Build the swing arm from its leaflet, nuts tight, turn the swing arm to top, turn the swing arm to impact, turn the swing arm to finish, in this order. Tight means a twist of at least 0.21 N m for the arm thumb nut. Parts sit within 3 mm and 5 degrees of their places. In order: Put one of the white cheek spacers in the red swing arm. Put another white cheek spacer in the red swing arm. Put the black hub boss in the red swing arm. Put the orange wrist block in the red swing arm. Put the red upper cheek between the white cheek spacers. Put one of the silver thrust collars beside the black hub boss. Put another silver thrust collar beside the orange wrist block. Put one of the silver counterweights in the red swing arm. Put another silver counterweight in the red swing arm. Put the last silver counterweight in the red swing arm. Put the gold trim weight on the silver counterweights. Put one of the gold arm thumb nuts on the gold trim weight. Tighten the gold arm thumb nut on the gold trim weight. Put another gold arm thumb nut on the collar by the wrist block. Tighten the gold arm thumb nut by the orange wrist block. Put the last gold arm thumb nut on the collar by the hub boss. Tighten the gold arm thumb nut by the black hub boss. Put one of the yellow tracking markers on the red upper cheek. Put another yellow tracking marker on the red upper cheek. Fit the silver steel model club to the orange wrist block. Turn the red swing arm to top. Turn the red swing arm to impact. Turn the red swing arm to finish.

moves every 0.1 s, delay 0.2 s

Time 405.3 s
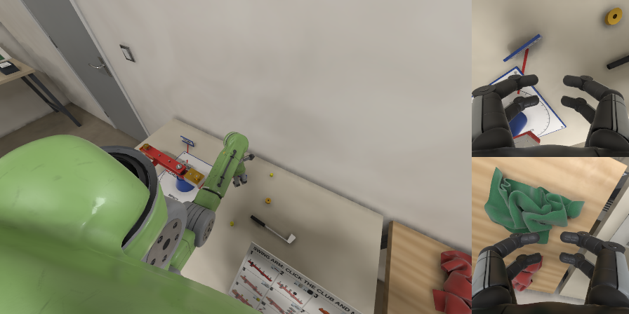C551 R666659197500600500402500521028t518478630i518522630m482522630r482478630e591600213 L504680360499600500541501409034t519525631i518475630m482475630r482525630e473617290

L556518471500514499500
L551516472500514498500
L544516475500512498500
L530516481499508499500
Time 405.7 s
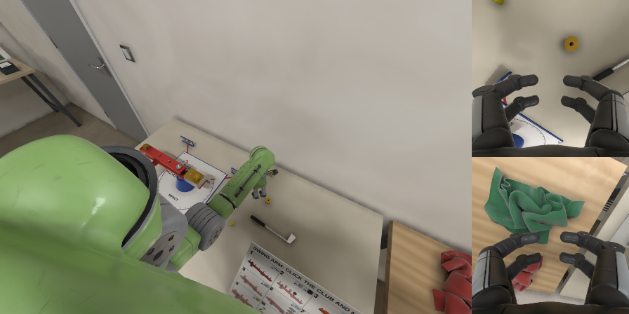C551 R666659197500600500402500521028t518478630i518522630m482522630r482478630e590600213 L528687349499600500522501402034t519525631i518475630m482475630r482525630e479619289

L518516488499505499500
L507510494
hold
hold
